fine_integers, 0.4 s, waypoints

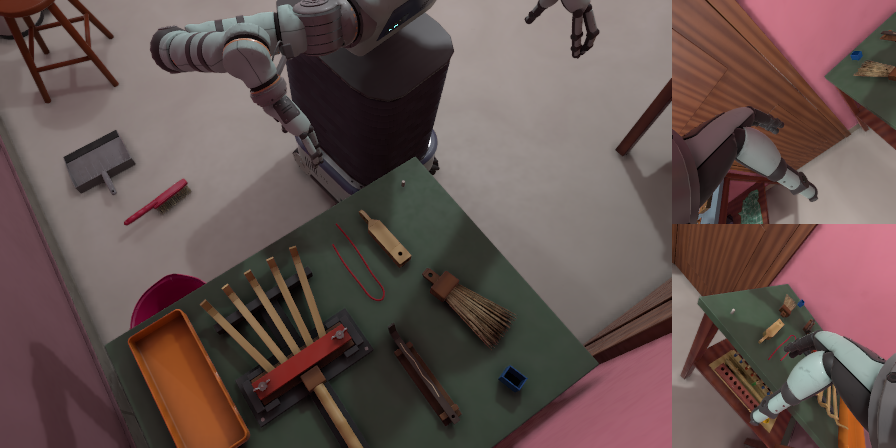R 310 -445 145, 0 0 -100, 100 0 0, 81, tips 13 -10 103, 18 89 104, 3 90 105. L 530 -64 316, 0 0 -100, -100 0 0, 81, tips 13 10 103, 18 -89 104, 3 -90 105. Base. Camera 802 -728 947, -36 25 -90, 65 76 -5
31040,-44503,14537,-22189,-22190,45,8060,1260,-1032,10331,1784,8897,10428,338,8961,10529,53013,-6403,31620,22191,-22196,-51,8060,1271,1031,10332,1783,-8903,10426,343,-8953,10525,0,0,0

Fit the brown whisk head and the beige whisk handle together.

30891,-44673,14515,-22188,-22187,5,8060,1258,-1032,10331,1784,8896,10429,337,8961,10529,52839,-6592,31730,22215,-22217,-53,8060,1271,1031,10332,1783,-8903,10426,343,-8953,10525,7459,-6549,-2196
